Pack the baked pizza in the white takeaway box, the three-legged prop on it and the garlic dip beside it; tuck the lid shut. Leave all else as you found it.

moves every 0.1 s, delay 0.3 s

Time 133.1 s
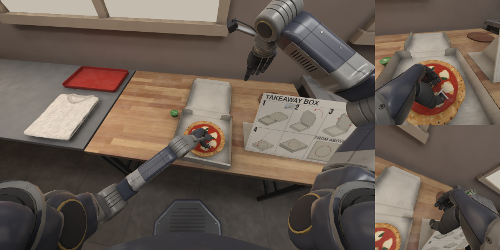C555 R560579364500600500552500585036t515522624i521572626m504572625r487573621l472575609e604553294 L525655331557582498496500400032t515477624i521430625m504430626r488429622l472427609e432632261 E500554

hold
hold
hold
hold
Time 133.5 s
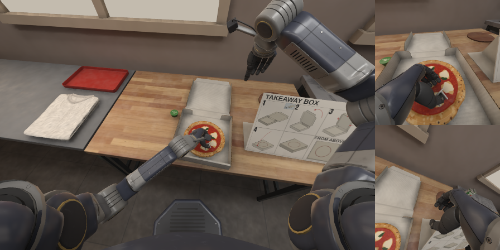C555 R560579364500600500552500585036t515522624i521572626m504572625r487573621l472575609e604553294 L525655331557582498496500400032t515477624i521430625m504430626r488429622l472427609e432632261 E500554

hold
hold
hold
hold
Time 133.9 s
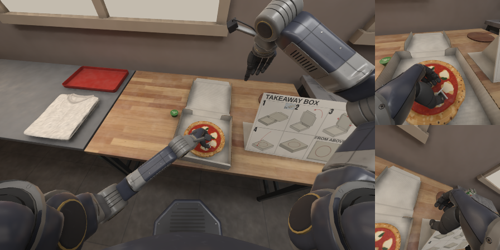C555 R560579364500600500552500585036t515522624i521572626m504572625r487573621l472575609e604553294 L525655331557582498496500400032t515477624i521430625m504430625r488429622l472427609e432632261 E500554

hold
hold
hold
hold
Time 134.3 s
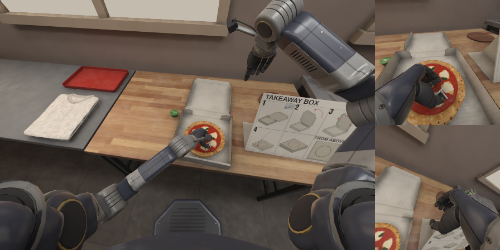C555 R560579364500600500552500585036t515522624i521572626m504572625r487573621l472575609e604553294 L525655331557582498496500400032t515477624i521430625m504430626r488429622l472427609e432632261 E500554

hold
hold
hold
hold
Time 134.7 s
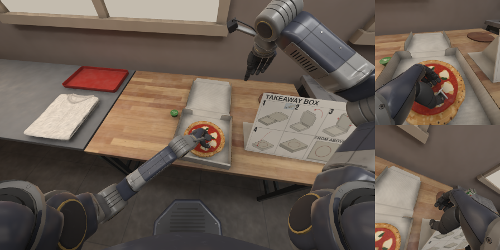C555 R560579364500600500552500585036t515522624i521572626m504572625r487573621l472575609e604553294 L525655331557582498496500400032t515477624i521430625m504430626r488429622l472427609e432632261 E500554

hold
hold
hold
hold
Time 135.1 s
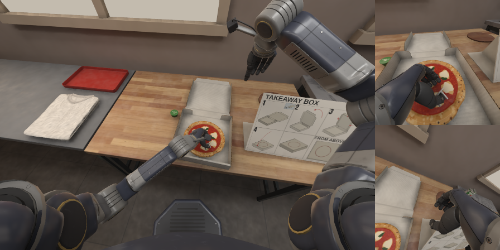C555 R560579364500600500552500585036t515522624i521572626m504572625r487573621l472575609e604553294 L525655331557582498496500400032t515477624i521430625m504430626r488429622l472427609e432632261 E500554

hold
hold
hold
hold
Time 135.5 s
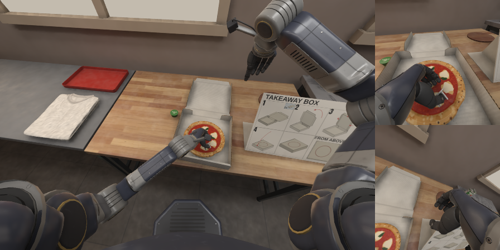C555 R560579364500600500552500585036t515522624i521572626m504572625r487573621l472575609e604553294 L525655331557582498496500400032t515477624i521430625m504430625r488429622l472427609e432632261 E500554

hold
hold
hold
hold
